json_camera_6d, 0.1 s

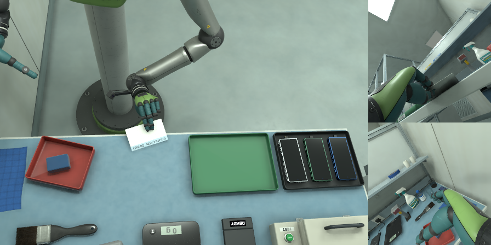R -415 -81 786, 61 77 20, -70 64 -31, 96, tips 15 -12 123, 21 106 124, 4 106 125, -13 107 122, -28 104 102. L -118 16 1101, 31 94 -14, -18 21 96, 0, tips 15 -41 124, 23 -51 126, 6 -52 124, -10 -41 58, -22 -41 52. Camera 1878, 10 -43 -90
{"right": {"position": [-0.415, -0.081, 0.786], "rotation": [0.368, -0.046, -0.929, -0.704, 0.639, -0.311], "gripper": 0.096, "thumb": [0.015, -0.012, 0.123], "index": [0.021, 0.106, 0.124], "middle": [0.004, 0.106, 0.125], "ring": [-0.013, 0.107, 0.122], "little": [-0.028, 0.104, 0.102]}, "left": {"position": [-0.118, 0.016, 1.101], "rotation": [-0.934, 0.272, -0.234, -0.180, 0.207, 0.962], "gripper": 0.000, "thumb": [0.015, -0.041, 0.124], "index": [0.023, -0.051, 0.126], "middle": [0.006, -0.052, 0.124], "ring": [-0.010, -0.041, 0.058], "little": [-0.022, -0.041, 0.052]}}

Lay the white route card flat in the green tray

{"right": {"position": [-0.415, -0.081, 0.786], "rotation": [0.369, -0.045, -0.928, -0.704, 0.638, -0.311], "gripper": 0.096, "thumb": [0.015, -0.012, 0.123], "index": [0.021, 0.106, 0.124], "middle": [0.004, 0.106, 0.125], "ring": [-0.013, 0.107, 0.122], "little": [-0.028, 0.104, 0.102]}, "left": {"position": [-0.104, 0.002, 1.064], "rotation": [-0.937, 0.265, -0.227, -0.206, 0.106, 0.973], "gripper": 0.000, "thumb": [0.017, -0.057, 0.117], "index": [0.021, -0.041, 0.122], "middle": [0.006, -0.045, 0.121], "ring": [-0.010, -0.042, 0.056], "little": [-0.022, -0.042, 0.051]}}
